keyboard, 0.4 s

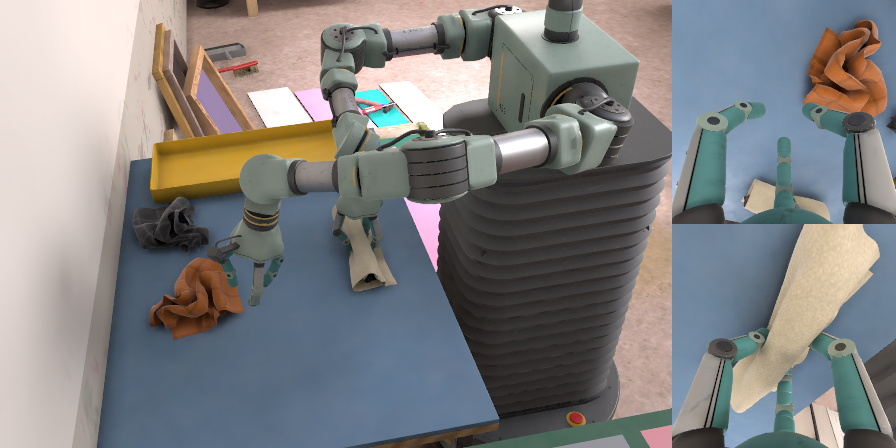R 4 931 1109, 0 100 0, 98 0 20, 30, tips 0 -25 149, 18 9 147, -19 12 147. L -201 850 899, -23 97 -4, -93 -21 30, 49, tips 0 32 147, 28 -16 146, -28 -16 146. Base. Camera 961, -3 62 78, 100 5 0

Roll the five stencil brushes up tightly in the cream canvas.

R> r12 x21 thumb 0 5 -2 index 0 -1 0 middle 0 2 0
